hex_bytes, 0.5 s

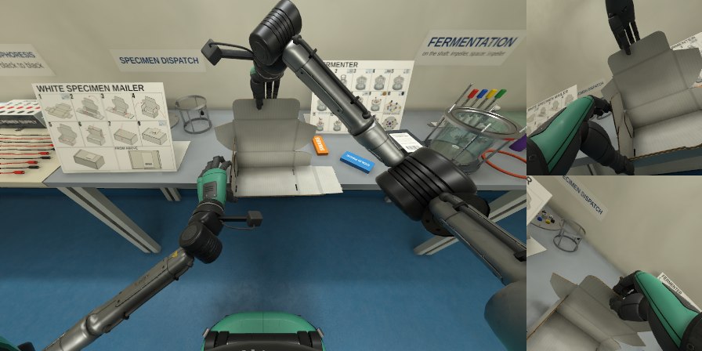R -9 225 464, 0 99 16, -12 -15 98, 0, tips 16 54 121, 21 67 125, 4 66 124, -13 65 120, -27 65 109. L -96 386 340, 13 71 69, 22 66 -72, 96, tips 15 13 123, 21 -97 126, 4 -107 125, -13 -107 122, -28 -103 103. Base. Head 0 40. Camera 1297, 0 73 68, 100 0 0

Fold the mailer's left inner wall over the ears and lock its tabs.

800800800800800800FFF80080080080080080080080080080080080080080080086C7178E277C7F47AF000800800800809805804800800800800800800800800800800800800800800
